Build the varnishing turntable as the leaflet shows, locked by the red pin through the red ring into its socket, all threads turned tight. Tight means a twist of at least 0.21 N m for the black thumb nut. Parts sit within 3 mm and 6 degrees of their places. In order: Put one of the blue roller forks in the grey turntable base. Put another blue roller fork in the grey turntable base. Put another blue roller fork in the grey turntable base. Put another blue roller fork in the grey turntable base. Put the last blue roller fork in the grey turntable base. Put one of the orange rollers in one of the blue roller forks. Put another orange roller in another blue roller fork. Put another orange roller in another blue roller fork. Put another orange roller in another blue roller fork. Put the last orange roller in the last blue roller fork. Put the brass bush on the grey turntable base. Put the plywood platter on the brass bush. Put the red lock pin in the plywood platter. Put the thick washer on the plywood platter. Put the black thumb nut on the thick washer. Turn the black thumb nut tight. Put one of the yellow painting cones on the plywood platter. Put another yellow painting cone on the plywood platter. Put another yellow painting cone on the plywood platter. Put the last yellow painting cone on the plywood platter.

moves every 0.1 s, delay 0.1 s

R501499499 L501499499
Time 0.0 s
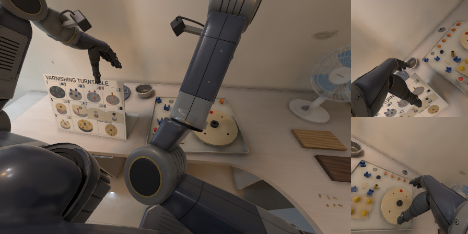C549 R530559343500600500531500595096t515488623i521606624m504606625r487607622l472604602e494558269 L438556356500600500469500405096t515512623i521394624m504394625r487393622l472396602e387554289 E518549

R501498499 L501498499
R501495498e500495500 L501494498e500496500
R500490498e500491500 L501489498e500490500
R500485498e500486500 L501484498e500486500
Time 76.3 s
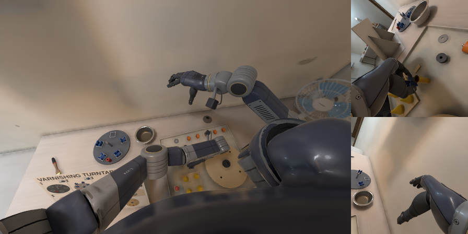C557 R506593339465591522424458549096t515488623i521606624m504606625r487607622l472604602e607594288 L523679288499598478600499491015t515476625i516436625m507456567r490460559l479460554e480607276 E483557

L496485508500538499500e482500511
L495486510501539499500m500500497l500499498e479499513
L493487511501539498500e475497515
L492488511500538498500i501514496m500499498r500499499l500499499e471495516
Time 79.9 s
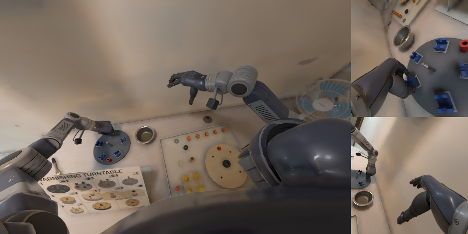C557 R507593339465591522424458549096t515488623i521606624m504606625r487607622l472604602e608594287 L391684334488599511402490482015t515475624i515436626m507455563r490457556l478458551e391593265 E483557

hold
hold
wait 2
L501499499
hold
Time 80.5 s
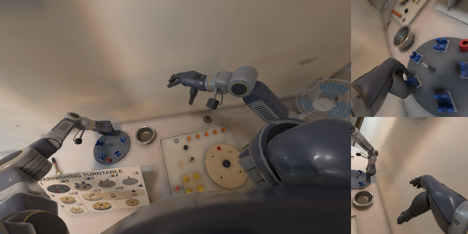C557 R507593339465591522424458549096t515488623i521606624m504606625r487607622l472604602e608594287 L391683335488599511402490482015t515475624i515436626m507455563r490457556l478458551e391592265 E483557

L501499499
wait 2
L502501499501499499500
L503505498502498498500
L502506497502498498500
L501505498
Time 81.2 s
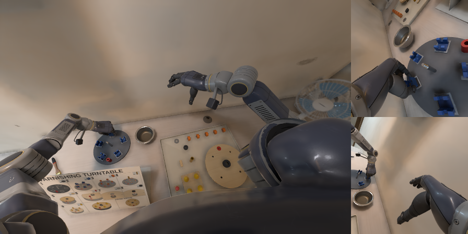C557 R507593339465591522424458549096t515488623i521606624m504606625r487607622l472604602e608594287 L392685334490599513402492480015t515475624i515436626m507455563r490457556l478458551e392594264 E483557

L501503499501499500500
L502502500502500499500
L501501499504500498500
L500502498506500496500
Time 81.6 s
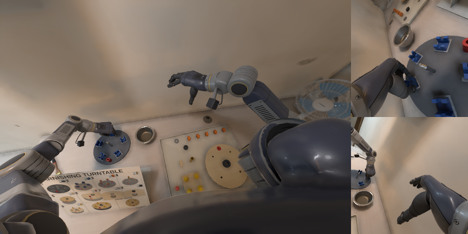C557 R507593339465591522424458549096t515488623i521606624m504606625r487607622l472604602e608594287 L392687335491598515402494479015t515476624i515436626m507455563r490457556l478458551e392596263 E483557

L500503497507500495500
L499504496507500496500
L499503497504500497500
hold
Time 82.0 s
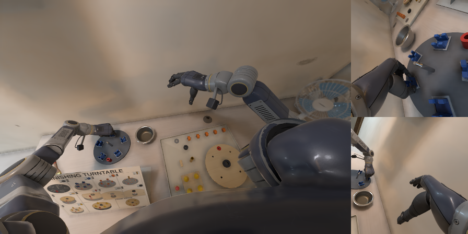C557 R507593339465591523424458549096t515488623i521606624m504606625r487607622l472604602e608594288 L392688334497597524402502479015t515476624i515436626m507455563r490457556l478458551e393599261 E483557

L501500499
hold
hold
hold
Le504506500
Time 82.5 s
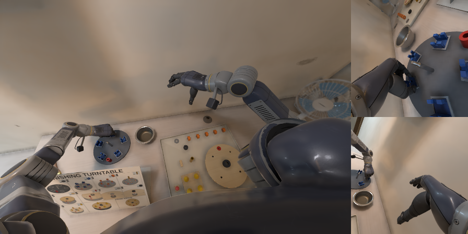C557 R507593339465591522424458549096t515488623i521606624m504606625r487607622l472604602e608594288 L392688334497597524402503479015t515476624i515436626m507455563r490457556l478458551e393599261 E483557

Le507510498
Le508510499
Le508510500
Le508509500
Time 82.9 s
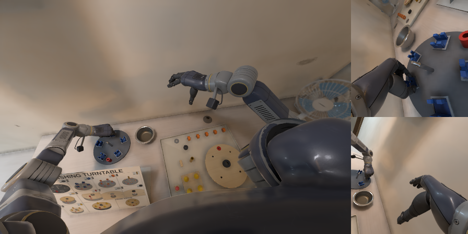C557 R507593339465591522424458549096t515488623i521606624m504606625r487607622l472604602e608594288 L391688334497597524402503479015t515476624i515436626m507455563r490457556l478458551e396603259 E483557

Le508509501
Le509508502
Le509508502
Le510507503
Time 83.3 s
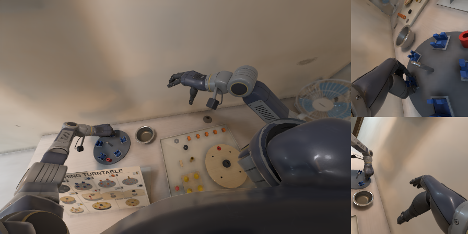C557 R507593339465591522424458549096t515488623i521606624m504606625r487607622l472604602e608594288 L391688334497597524402503479015t515476624i515436626m507455563r490457556l478458551e399607259 E483557

Le510507504
Le509506504
Le509506504
Le510505505
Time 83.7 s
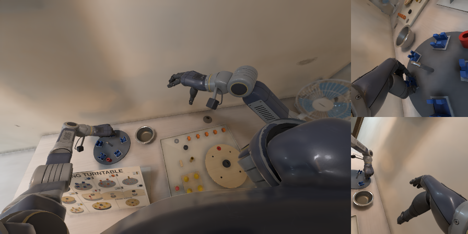C557 R507593339465591522424458549096t515488623i521606624m504606625r487607622l472604602e608594288 L391688334497597524402503479015t515476624i515436626m507455563r490457556l478458551e403610260 E483557

Le510504506
Lt501489498i502511497e509503506
Lt500496499i500504499
Lt500501500i500499500
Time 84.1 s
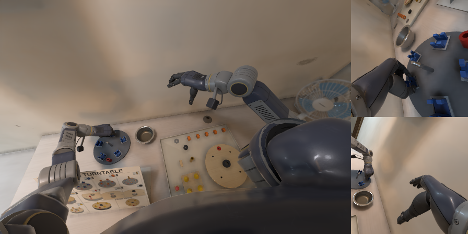C557 R507593339465591522424458549096t515488623i521606624m504606625r487607622l472604602e608594288 L391688334497597524402503479015t515476624i515436626m507455563r490457556l478458551e406612261 E483557

Lt500502500i500498500
Lt500503500i500497500
Lt500504500i500496500
Lt500511500i500486500m500501505r500502504l500501504
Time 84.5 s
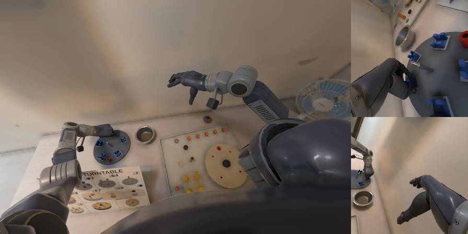C557 R507593339465591522424458549096t515488623i521606624m504606625r487607622l472604602e608594287 L392689334497597524402503479021t515480624i515432626m507455563r490457556l478458551e406612261 E483557

Lt500511500i500485500m500501506r500501504l500501503
Lt500506500m499500506r500502507l501502506
Lm499500506l501500503
Lm500500505r500500503l500500503
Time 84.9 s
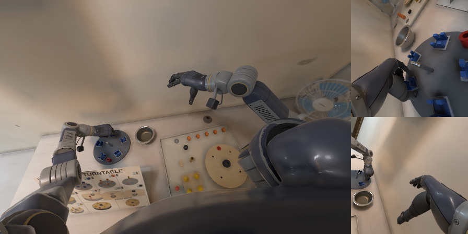C557 R507593339465591522424458549096t515488623i521606624m504606625r487607622l472604602e608594287 L392688334497597524402503479037t515489624i515418626m506456569r490459562l478460556e406612261 E483557

Lr500500502l500500502
Lm500500502r500500502
Lr500500502
hold
L500498499r500500501l501501501
L500495499
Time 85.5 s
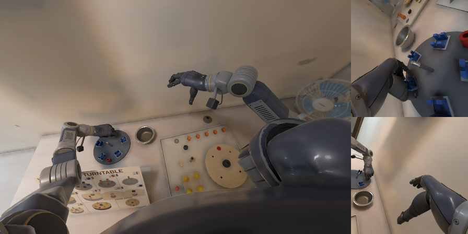C557 R507593339465591522424458549096t515488623i521606624m504606625r487607622l472604602e608594287 L392688334497597524402503479037t515489624i515417626m506456574r490459566l478460559e406612261 E483557

L501488499
L502481499
L507471499500499500500
L517465501500497500500
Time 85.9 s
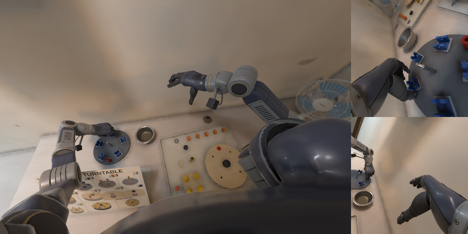C557 R507593339465591522424458549096t515488623i521606624m504606625r487607622l472604602e608594287 L392682334497597524402502479037t515489624i515417626m506456574r490460566l479461560e407615257 E483557

L535470504499494500500
L552479506498492499500
L561486508498490499500
L562490508499489500500
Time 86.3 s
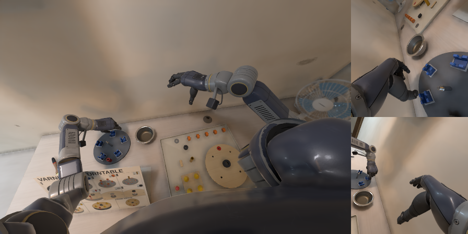C557 R507593339465591522424458549096t515488623i521606624m504606625r487607622l472604602e608594288 L409671336495597522405502469037t515489624i515417626m506456574r490460566l479461560e416623250 E483557

L562493508499489499500
L562495507499489499500
L562497507498488499500
L562498506498488499500
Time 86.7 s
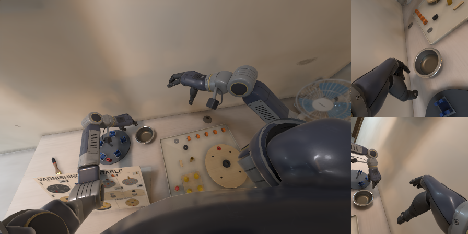C557 R507593339465591522424458549096t515488623i521606624m504606625r487607622l472604602e608594288 L436668340492598519412502453037t515489624i515417626m506456574r490460566l479461560e427629246 E483557

L563499506499487499500
L563501505499486498500
L563503504498486498500
L562503504498486498500
